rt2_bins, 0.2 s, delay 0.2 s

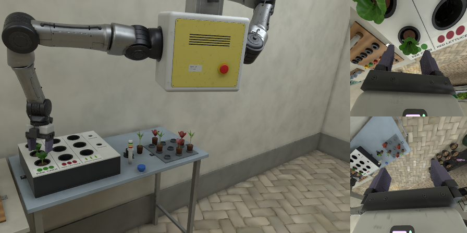R 545 -248 704, 0 0 -100, 0 -100 0, 94. L 131 609 171, -10 4 -99, -42 -91 1, 62. Base. Camera -1007 407 706, 90 -29 -33, -29 -96 7

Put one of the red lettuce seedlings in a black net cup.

0 128 128 128 128 128 128 0 137 111 134 128 127 130 70 128 128 128
